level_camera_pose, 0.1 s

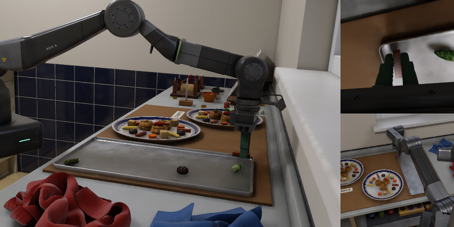R 221 320 963, 2 100 -1, -35 0 -94, 12. Base. Camera 356, 1 22 97, 100 -6 0
R555580491502600499465500406012 B500500500

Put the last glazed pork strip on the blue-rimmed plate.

R551572496502600499460500409011
